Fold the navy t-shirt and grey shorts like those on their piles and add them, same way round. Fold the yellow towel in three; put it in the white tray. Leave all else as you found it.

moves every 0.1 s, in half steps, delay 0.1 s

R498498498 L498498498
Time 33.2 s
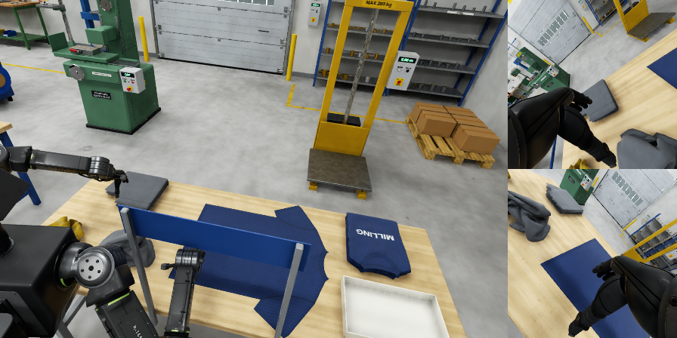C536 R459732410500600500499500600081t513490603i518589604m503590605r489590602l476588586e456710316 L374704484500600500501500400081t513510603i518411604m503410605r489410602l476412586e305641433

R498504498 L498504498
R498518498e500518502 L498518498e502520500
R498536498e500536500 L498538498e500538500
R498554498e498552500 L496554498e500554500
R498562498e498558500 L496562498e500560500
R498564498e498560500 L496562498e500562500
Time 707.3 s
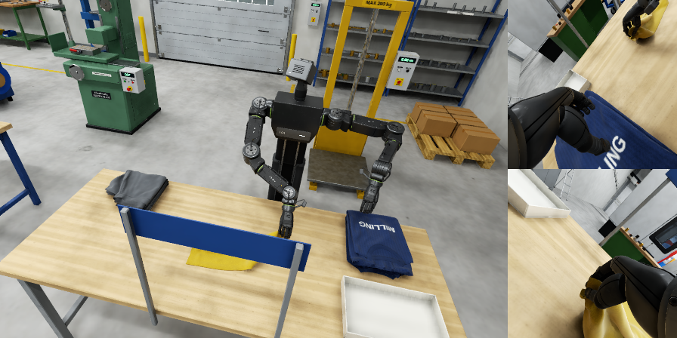C536 R562765485499599486488486402000t514539601i518551605m504551605r489547602l477548592e513705567 L655734510506599512544486589056t513495605i518426605m503427606r490426602l477425592e698671588

B492512500
hold
hold
hold
hold
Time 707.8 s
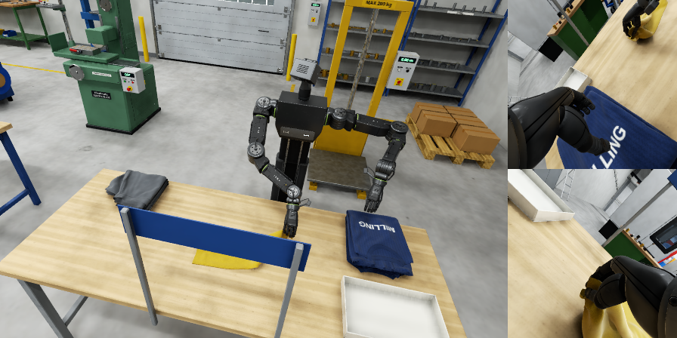C536 R565765486499599486488486402000t514539601i518551605m504551605r489547602l477548592e516705569 L657734511507599512544486588056t513495605i518426605m503427606r490426602l477425592e701671590

hold
hold
hold
hold
hold
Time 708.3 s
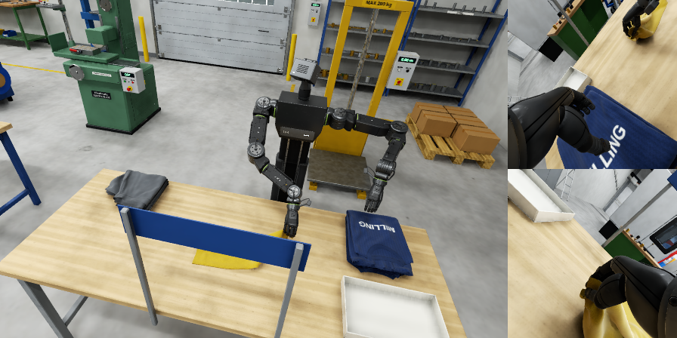C536 R565765486499599486488486402000t514539601i518551605m504551605r489547602l477548592e516705568 L658734512507599512544486589056t513495605i518426605m503427606r490426602l477425592e702671590

hold
hold
hold
R503498514 L488496501500502500500
R506500527500498500500 L476492500500506500500
R512504543502496500500 L460488498500510500500
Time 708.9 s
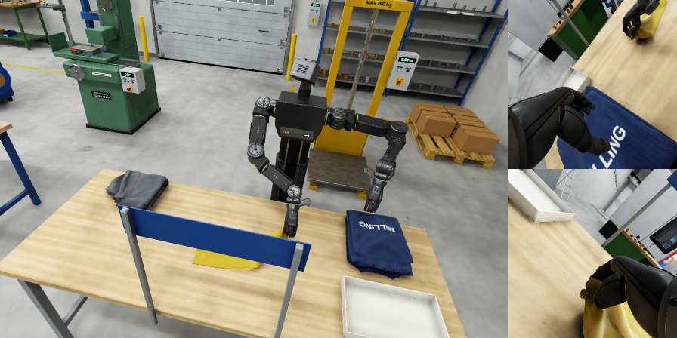C536 R566765488499599486488486402000t514539601i518551605m504551605r489547602l477548592e516705569 L657734511507599512545486588056t513495605i518426605m503427606r490426602l477425592e701671589

R517508558502492500500 L448486497500512500500
R522512570504490500500 L440482495500516500500
R525516579504490500500 L438480493500518500500
R525520582504490500500e479518516 L443478491500520500500
R527524583504490500500e482518517 L449478491500518500500
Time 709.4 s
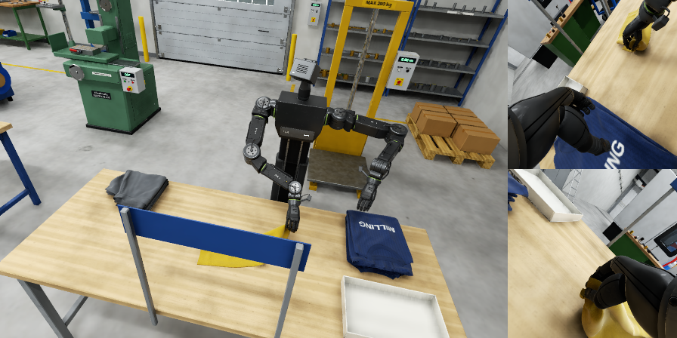C536 R570768500499599488494488401000t514539601i518551605m504551605r489547602l477548592e511709572 L646731510508599512554486583056t513495605i518426605m503427606r490426602l477425592e699673584

R525528582504490500500e487520515 L459478490500516502500
R525532580506490501500e490524517 L467478489500514500500
R525536580506490501500r500499500e494526520 L475478488500512500500
R523540576506490501500l500499500e498526520 L479478486498512500500
R522544572504490500500e502526520 L485478487498510500500
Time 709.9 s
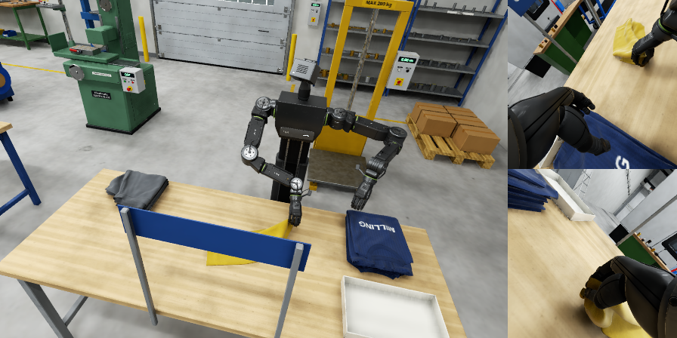C536 R575774516500600491501491400000t514539601i518551605m504551605r489546602l476548592e508713576 L640727507509599511562486577056t513495605i518426605m503427606r490426602l477425592e697674579

R520544564504490498500 L487480487498510500500
R517538554 L493484489
R512530541502494500500 L495488492500506500500
R508520527502496500500
L498494498
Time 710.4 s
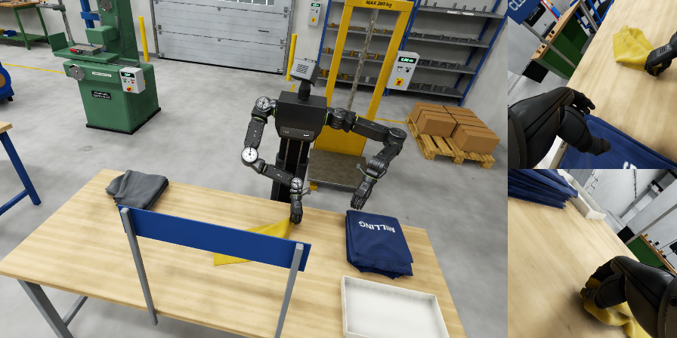C536 R579781525500600492505492400000t514539601i518551605m504551605r489546602l476548592e509718579 L638724505509599510566486574056t513495605i518426605m503427606r490426602l477425592e695674576

hold
L498496502
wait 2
Rt500510496i499491497m500496498r500502501l500502500
Rt499494501i500502500m500505500r500509501l499510501
R500492502t498477503i500514500m500515500r500518501l499516501
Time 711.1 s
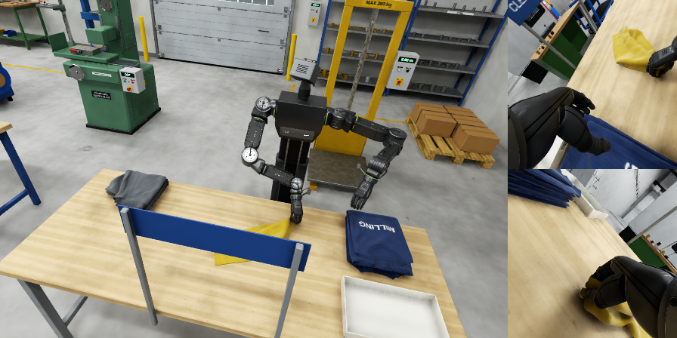C536 R579782526500600493506493400002t514538602i517552605m504552605r489549603l476551592e509718579 L638724504509599510566486574056t513495605i518426605m503427606r490426602l477425592e695674576

R504482502502502500500t498471503i500518500r500520499l500518500
R506470501t499477501m500513500l500513499
R508462503t500498500i500497500m500497500r500498499l501500499
R506458501502500500500t500501500i500498500m500499500r500499500l501500499
R502458500504502500500t500496500i500504500m500504500r500505500l501505500
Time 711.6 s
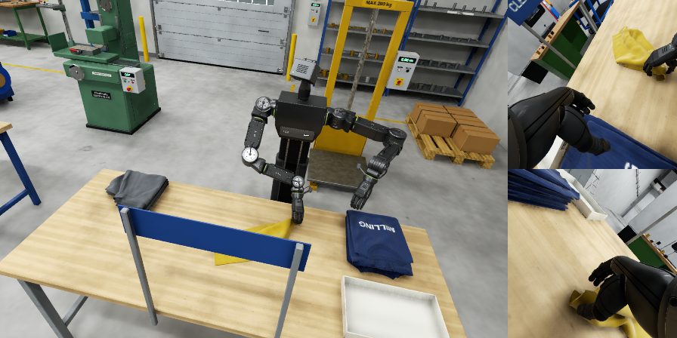C536 R580777526500600494505494400037t513515605i517564605m504564605r489564602l476566592e509717578 L638724504509599510566486574056t513495605i518426605m503427606r490426602l477425592e695674576

R500460500l501505500
R498462498504504498500l500504500e497480486
R498462498504504498500
R498460496504504500500
R498460496504504500500
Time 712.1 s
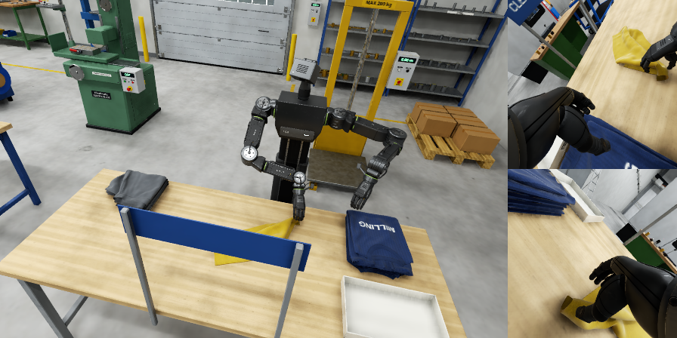C536 R580770525500600497503497400050t512508604i517571605m504570605r489571602l477573592e508713576 L638724504509599510566486574056t513495605i518426605m503427606r490426602l477425592e695674576

R499460494
R497464492504504500500
R497468492
R497472494
R496478496502502500500
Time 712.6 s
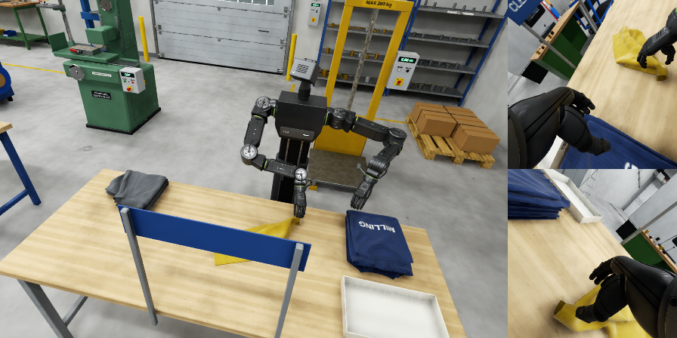C536 R580763523500600499501499400050t512508604i517571605m504570605r489571602l477573592e508710574 L638724504509599510566486574056t513495605i518426605m503427606r490426602l477425592e695674576

R496484498
hold
hold
hold
hold
R484496499e489482491 L492502501500498500500r500503500l500503500
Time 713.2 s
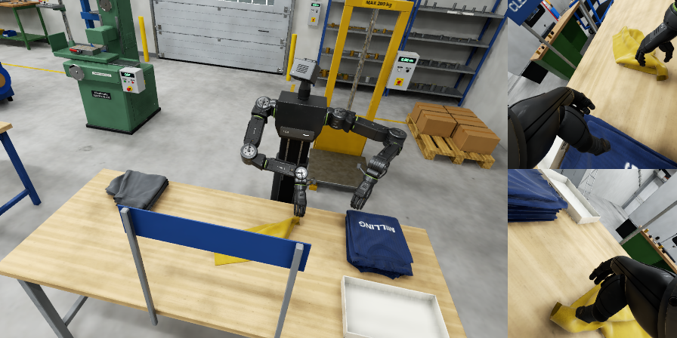C536 R580761523500600500500500400050t512508604i517571605m504570605r489571602l477573592e508710573 L638724504509599510566486574056t513495605i518426605m503427606r490426602l477425592e695674576

R466494495500502500500e475470488 L486506499500496500500t500494500i500503500m500502499
R441490489502504500500e455458488 L474512494500494500500t500499500i500502500r500502500l500501500
R419486483502508498500e441448491 L465518491500492500500t500496500i500502500m500502500
R399482479504510498500e430450500 L457522488500490500500t501488499i500507500m500504500
R388480476504510498500e421454511 L453526488500488500500t500497500i500502500m500501500
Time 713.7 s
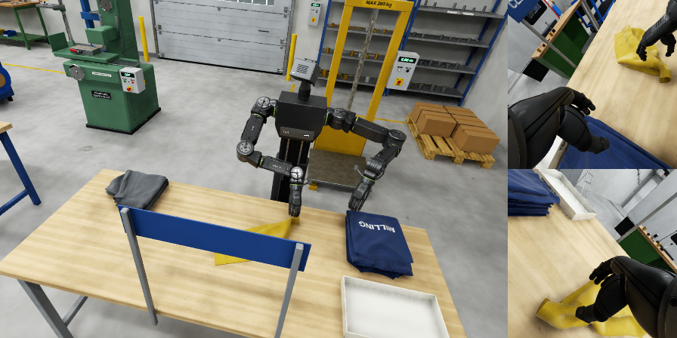C536 R569760520500600501497501400050t512508604i517571605m504570605r489571602l477573592e499702572 L634727503509599511563486576046t513488605i518430606m503430605r490429602l477427592e693676573

R380480475504510500500e420464521 L451528486500488500500t500504500i500499500
R376480475504510500500e421468527 L449528485498488500500
R376480475504510500500e425470532 L449528485498486500500
R376478475504510500500e429470534 L449528485498486500500
R376478473502510500500e435470534 L449528485500486500500
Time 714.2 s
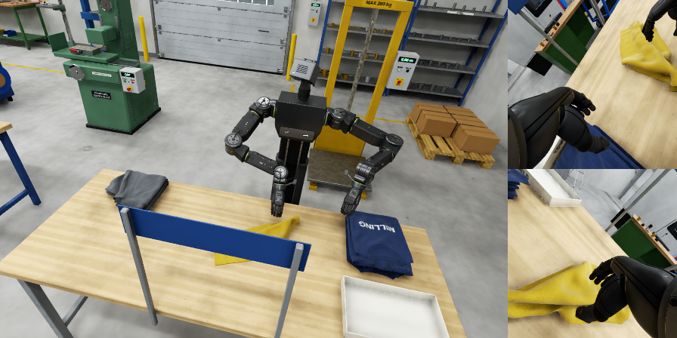C536 R546756515501600504491504401050t512508604i517571605m504570605r489571602l477573592e484696577 L624732500508599512556486582050t513492605i518429606m503430605r490429602l477427592e688680566

R374478475502512500500e441472535 L449530485500488500500
R374480475502512500500e445476537 L449528485500488500500
R376480475504512500500e451482538 L449528485498488500500
R382480476504510500500e459486535 L451526488498488500500
R391482478502508500500e465484529 L455524488498488500500
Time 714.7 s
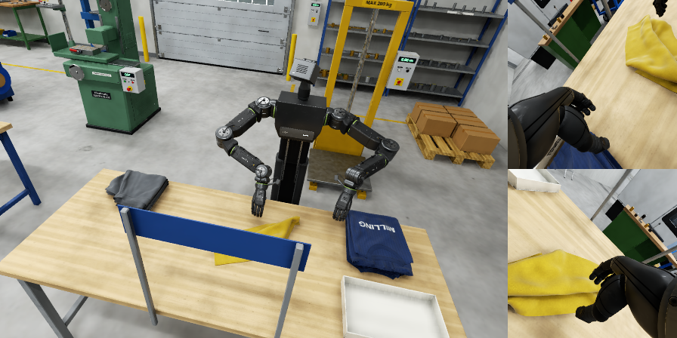C536 R522753510501600506483506402050t512508604i517571605m504570605r489571602l477573592e473691584 L615738496507599512549486586050t513492605i518429606m503430605r490429602l477427592e681684559

R411484482502508500500 L463520491500490500500
R431488488 L472516494500492500500
R457492492 L484510497
L492504499
hold
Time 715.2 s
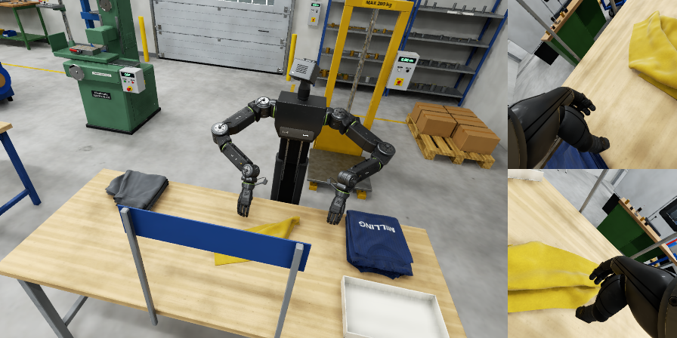C536 R509751507502600507480507402050t512508604i517571605m504570605r489571602l477573592e469689588 L609741495506599513545486588050t513492605i518429606m503430605r490429602l477427592e676686556

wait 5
L502498502
hold
hold
hold
hold
B502495503
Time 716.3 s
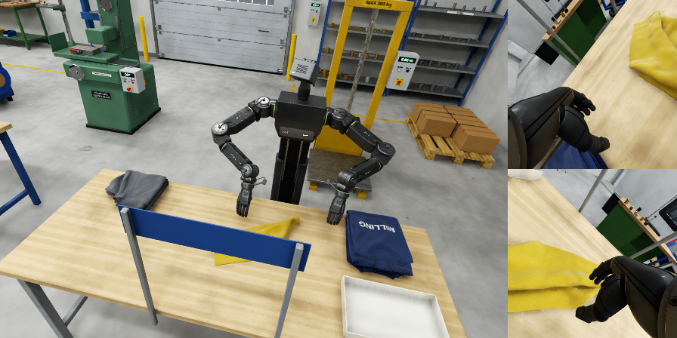C536 R508750507501600507480507402050t512508604i517571605m504570605r489571602l477573592e469689588 L610741494506599513545486588050t513492605i518429606m503430605r490429602l477427592e676686556

B505486508
B509476514
B512466519
B516457524
B519450529
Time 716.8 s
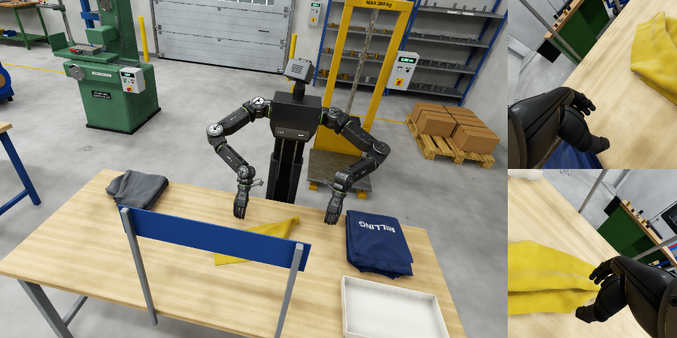C536 R502750501501600507485507401050t512508604i517571605m504570605r489571602l477573592e457689580 L604741494506599513540486591050t513492605i518429606m503430605r490429602l477427592e666686559

B522444533
B524439536
B525435538
B526434539
B526434539
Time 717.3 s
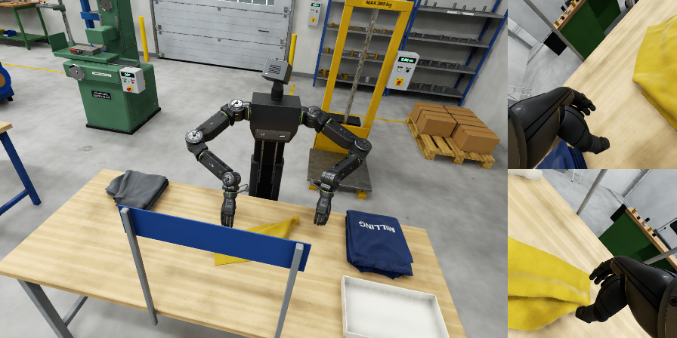C536 R487750486500600507498507400050t512508604i517571605m504570605r489571602l477573592e434689558 L589741492504599514528486595050t513492605i518429606m503430605r490429602l477427592e643686565

B525435538
B524438536
B522443533
B520449529
L504500502 B517456525
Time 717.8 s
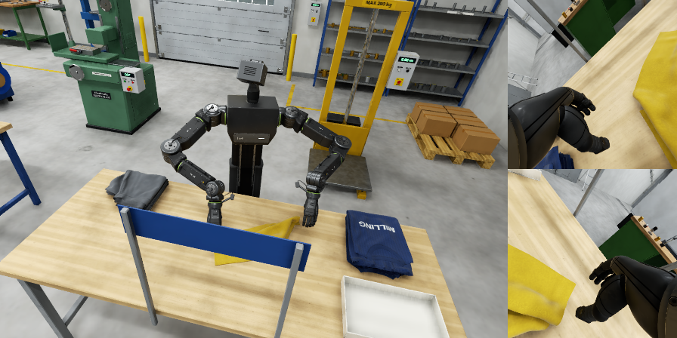C536 R475751469500600507510507401050t512508604i517571605m504570605r489571602l477573592e413689534 L575741487502599514516486598050t513492605i518429606m503430605r490429602l477427592e620686567

B513465521
B509474515
B505484509
hold
hold
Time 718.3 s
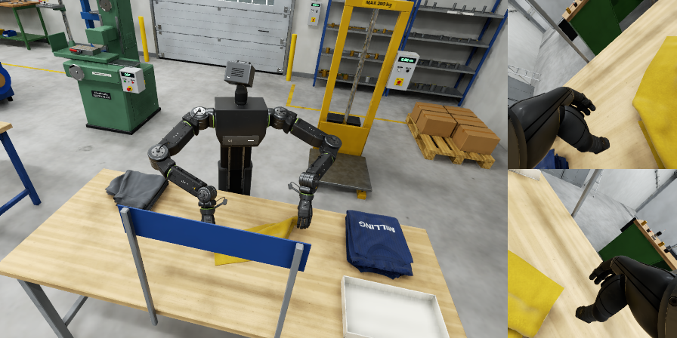C536 R470751462499600507515507401050t512508604i517571605m504570605r489571602l477573592e406689524 L570741485502599514511486598050t513492605i518429606m503430605r490429602l477427592e611686567

hold
hold
hold
hold
hold
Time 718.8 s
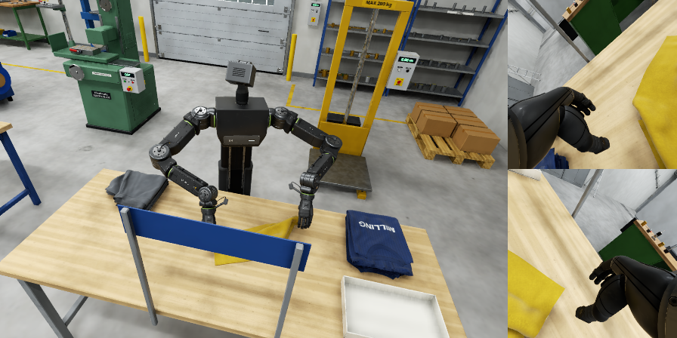C536 R471751462499600507515507401050t512508604i517571605m504570605r489571602l477573592e406689525 L570742485502599514511486598050t513492605i518429606m503430605r490429602l477427592e611686567

hold
hold
R506506501t500501500i500499500m500499500r500499500l500499500
R514516499498498500500
R524532496498496500500
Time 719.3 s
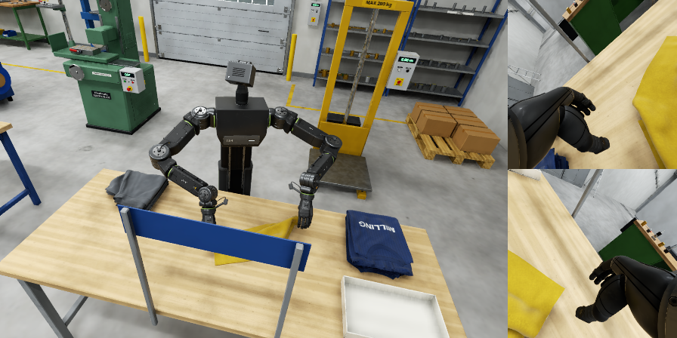C536 R472751462499600507515507401048t512509604i517570605m504570605r489571602l477572592e406689524 L570741486502599514511486598050t513492605i518429606m503430605r490429602l477427592e611686567

R533544495498494500500
R535556493496492500500
R537564493496490500500
R533570495496490498500
R527574494496492498500
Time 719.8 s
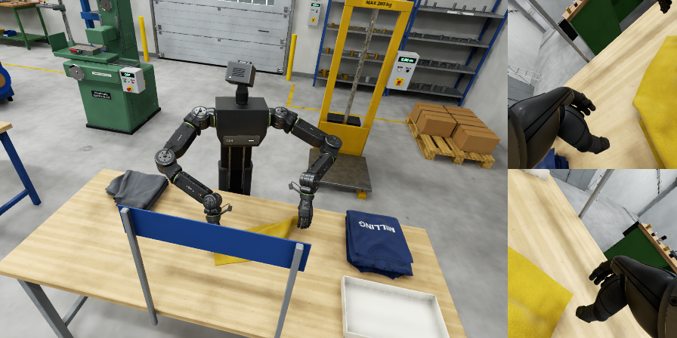C536 R478762460499600505520505402048t512509604i517570605m504569605r489571602l477572592e414695523 L570742486502599514511486598050t513492605i518429606m503430605r490429602l477427592e611686567

R520576498496494498500
R514576497e540536502
R508574499e538534503
R506570501e538530503
R504558502
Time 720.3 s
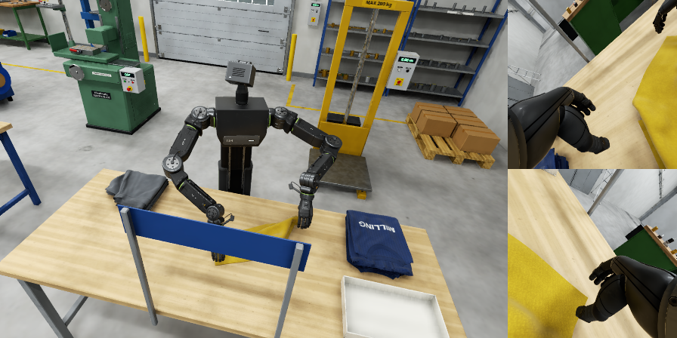C536 R482777459500600504523504403048t512509604i517570605m504569605r489571602l477572592e421702523 L570742486502599514511486598050t513492605i518429606m503430605r490429602l477427592e611686567

R502546502
R500528502
hold
hold
hold
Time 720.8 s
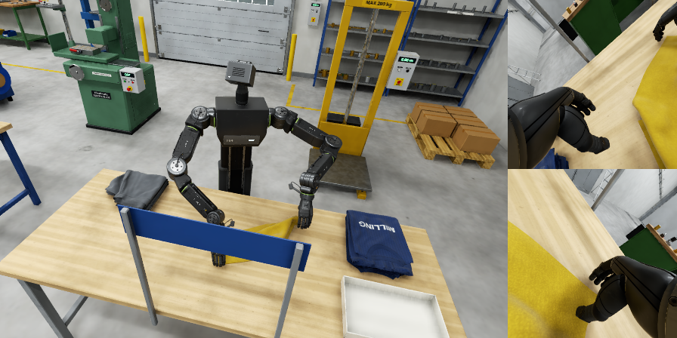C536 R482783459500600504523504403048t512509604i517570605m504569605r489571602l477572592e424705524 L570742486502599514511486598050t513492605i518429606m503430605r490429602l477427592e611686567

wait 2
R500502502
R500504502
R500506504
R498506504
R498506504
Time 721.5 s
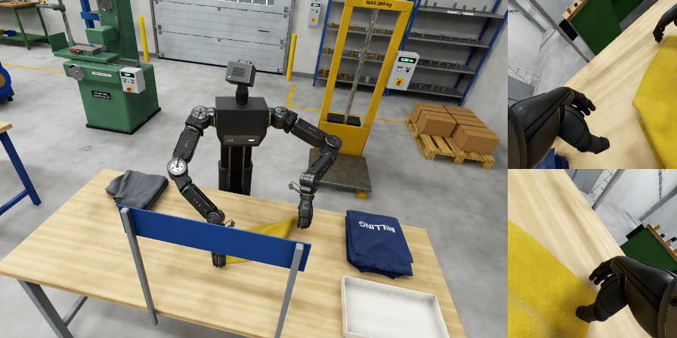C536 R482784459500600503523503403048t512509604i517570605m504569605r489571602l477572592e424706524 L570742486502599514511486598050t513492605i518429606m503430605r490429602l477427592e611686567

R498506502
R498506502
R498506502
R500506502
R500506502t500503500i500497500m500497500r500497500l500499500
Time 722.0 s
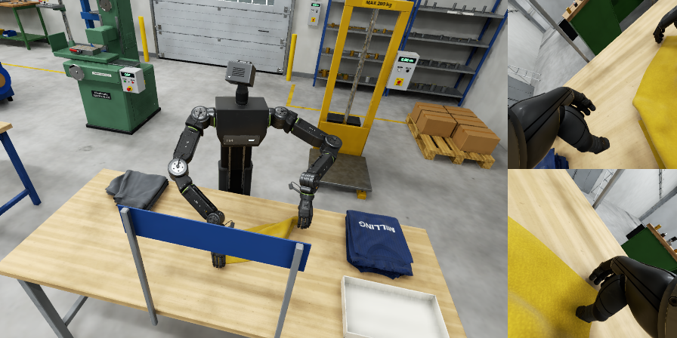C536 R482785459500600503523503403048t512509604i517570605m504569605r489571602l477572592e425706525 L570742486502599514511486598050t513492605i518429606m503430605r490429602l477427592e611686567

R500506502t500504500i500498500m500499500l500497500
R498506502t501511499i500495500m500497500r500494500l500494500
R498506504t500503500i500498500m500499500r500496500l500497500
R498508504t501509499i500495499m500496499r500494500l500495500
R498506504t501516497i500491499m500493499r500495500l500495500
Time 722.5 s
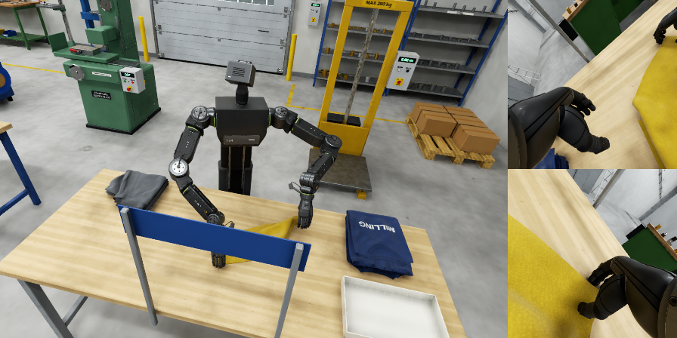C536 R482786459500600503523503403038t513515604i517565605m504566605r489564602l477566592e425707525 L570741486502599514511486598050t513492605i518429606m503430605r490429602l477427592e611686567

Rt502521495i500488498m500492499
R498504502t501517496m500494499r500496500l500496500
Rt500507499m500495500r500494500l500494500
R500502502t499498501i500499500r500494500l500494500
R500504504t499495502i500500501r500495500l500495499
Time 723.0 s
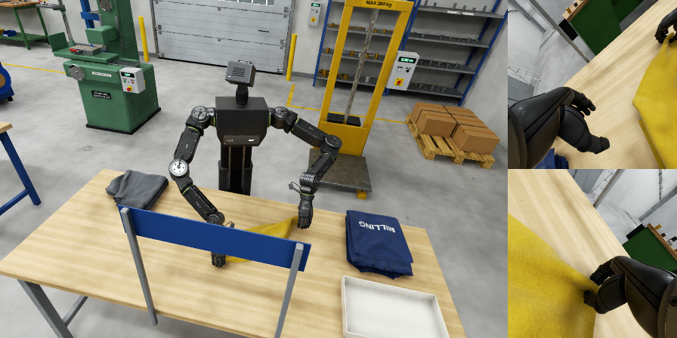C536 R482787459500600503523503403010t514533601i517554604m504557604r489555602l477557592e425707525 L570742486501599514511486598050t513492605i518429606m503430605r490429602l477427592e611686567

Rt499494502
Rt499494503i500501501r500498500l500498500
Rt499494502r500498500l500498500
Rm500500501
R498506504t500493502r500501500l500501500
Rm500499501r500504500l500504500
Rt500501501i500499500m500499500r500499500l501500500
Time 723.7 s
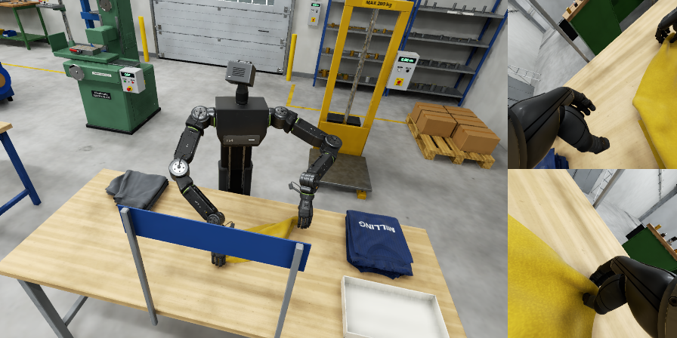C536 R482786459500600503523503403013t513529603i517554605m504556605r489552602l477554592e426707525 L571742486501599514511486598050t513492605i518429606m503430605r490429602l477427592e611686567

Rt501509498i500494499m500497499l500498500
R497504506t501513496i500492498m500496499l500497500
Rt501514495i500492498m500496499r500498500l500498500
R498504502t501513495i500492498m500496499r500498500l500498500
Rt501513495m500496499l500498500
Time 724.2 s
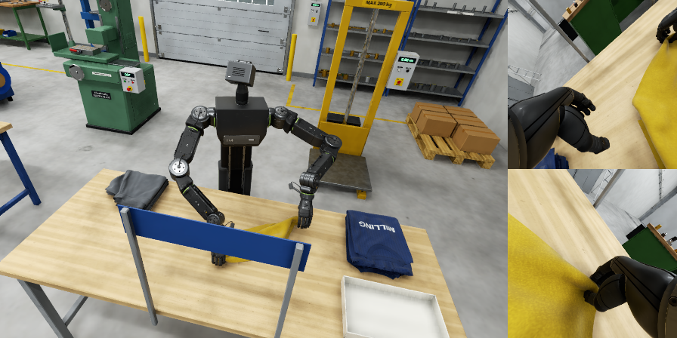C536 R482787460500600503523503403004t514535602i518551604m504552604r489550602l477552592e425707525 L570741486502599514511486598050t513492605i518429606m503430605r490429602l477427592e611686567

Ri499491497m500496499r500498500l500498500
R498506502t501514494m500496499r500498500l500498500
Ri499490497r500498500l500498500
Rm500496499
R498504502t502515494l500499500
Ri500489496r500499500l500499500
R498506502m500496498
Rm500495498r500498500l500499500
Rt501516493
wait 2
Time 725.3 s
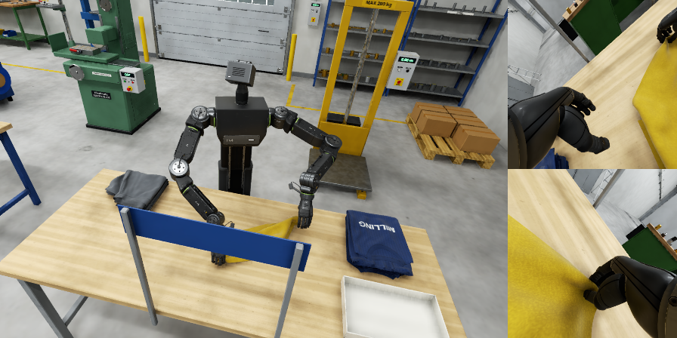C536 R482786459500600503523503403002t514536602i518550605m503549604r489545602l477547592e426707525 L570741486501599514511486598050t513492605i518429606m503430605r490429602l477427592e611686567

R496500504 L498502500t500498500i500501500r500501500l500501500
R492492503 L498504500500502500500t500492500i500504500m500502500
R488480503498500502500 L496508502498502500500t500497500i500501500m500501500l500501500
R482468502i499488496l500499500 L496510504498504500500t500502500
R476458502496500500500 L493512505498504500500t500504500
R472456502496500500500 L493514505498504500500
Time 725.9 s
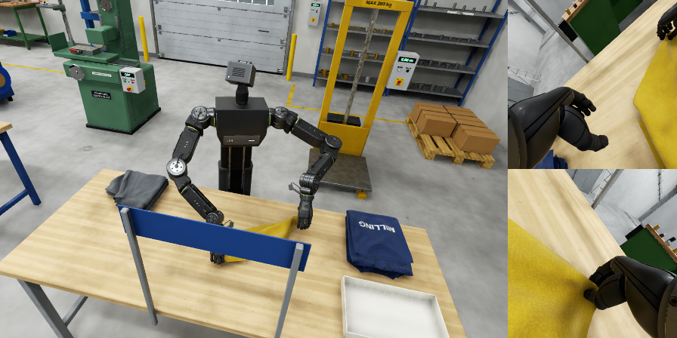C536 R480783459499600502523503403002t514536603i517551605m503549604r489545602l477547592e422705525 L570743486502599513513486598047t513490605i518431606m503431605r490430602l477428592e611686567

R468458499496500500500 L494514503498504500500
R466464499496500500500 L494514503496506500500
R464468499 L494514501
R462472499496500500500 L494514503498504500500
R460472498 L492512503
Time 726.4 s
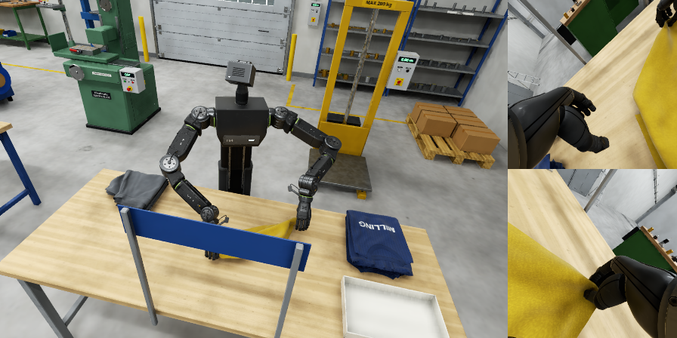C536 R473776459499600500523500403001t514536603i517551605m503549604r489545602l477546592e414702526 L569746486502599512516488598048t513491605i518431606m503431605r490430602l477428592e611688567

R458474498496498498500 L492512503498502500500
R454476498 L492512501498504500500
R452476498 L492512501
R450478498498500500500e465478509 L492512503
R448480497e465478511 L492512503500502500500
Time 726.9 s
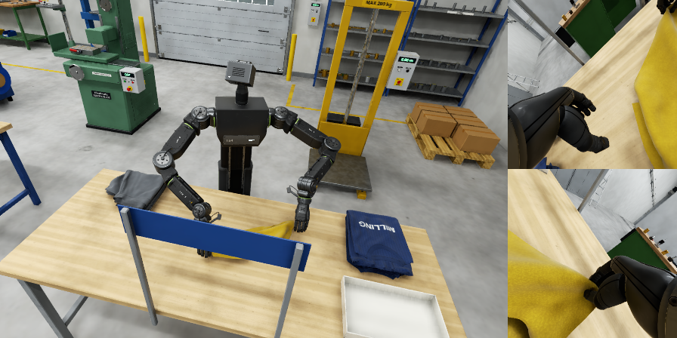C536 R465771458500600498524498403001t514536603i517551605m503549604r489545602l477546592e406699528 L568749486502599511518489598048t513491605i518431606m503431605r490430602l477428592e610689567

R444484499496500500500e465480511 L492510503
R442486497 L490508503498504502500
R444488497 L490508503
R446490497498500500500 L492508503
R456494498 L494506501
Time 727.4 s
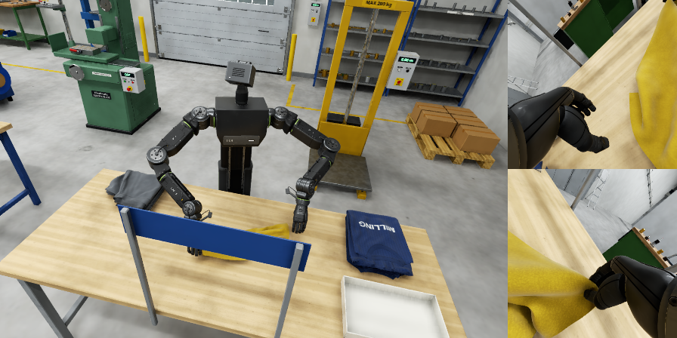C536 R454769457500600496524496403001t514536603i517551605m503549604r489545602l477546592e399695531 L566751486502599510520489597048t513491605i518431606m503431605r490430602l477428592e610690567

R466496499 L496504502500502500500
R478498500498502500500
hold
hold
R498498502
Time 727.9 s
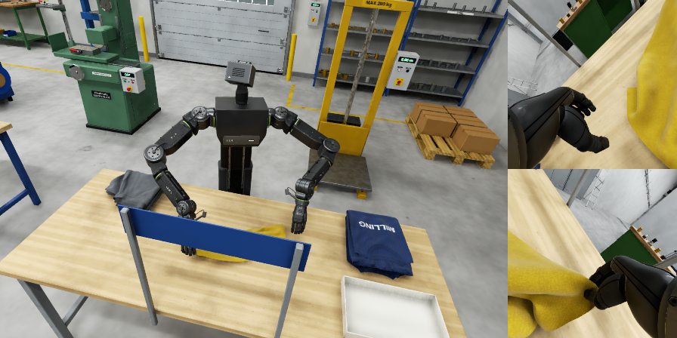C536 R450768457501600495523495403001t514536603i517551605m503549604r489545602l477546592e397694533 L566752486502599510520489597048t513491605i518431606m503431605r490430602l477428592e610691566

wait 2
L490500497498504500500
L479504492498510500500
L463508483498518500500
L452514476498526500500
L442520471496532502500
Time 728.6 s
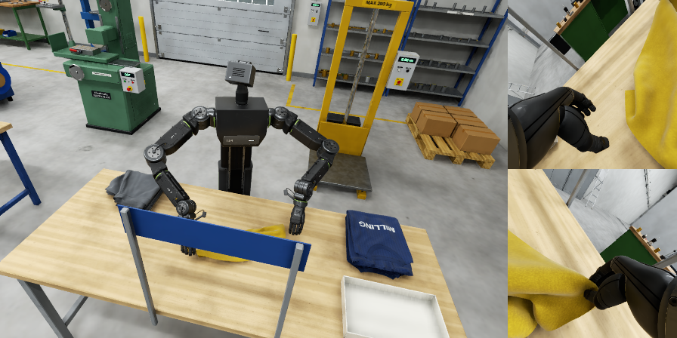C536 R450768457500600495523495403001t514536603i517551605m503549604r489545602l477546592e397694533 L561753484503600509528490596048t513491605i518431606m503431605r490430602l477428592e607692563

L437528468496538502500
L436534470494540501500
L438538472494540501500
L442540475494540501500
L446544477496540502500
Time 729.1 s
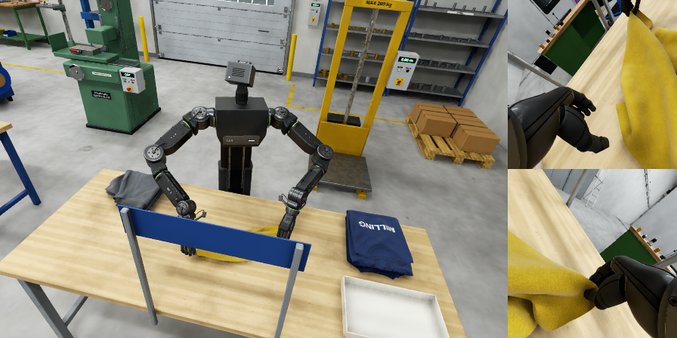C536 R450768457500600495523495403001t514536603i517551605m503549604r489545602l477546592e397694533 L549759477504600506552493585048t513491605i518431606m503431605r490430602l477428592e599696556

L452548480496538502500e449522463
L455552482496536502500e447524465
L461556485496532504500
L467556489496528504500
L475550492498522502500
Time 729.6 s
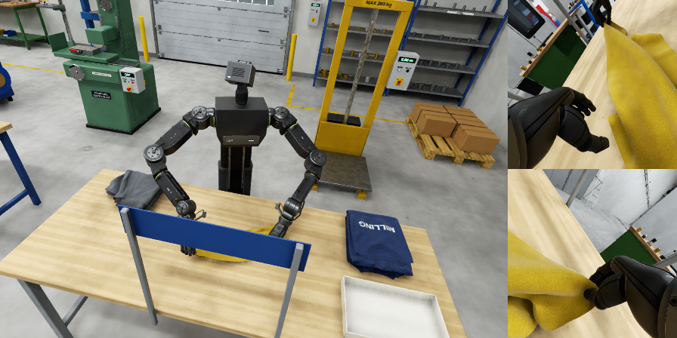C536 R450769457501600495523495403001t514536603i517551605m503549604r489545602l477546592e397694533 L541770473503600503571495571048t513491605i518431606m503431605r490430602l477428592e590701550

L480540496498518502500
L488526499
L494514501498506500500
hold
hold
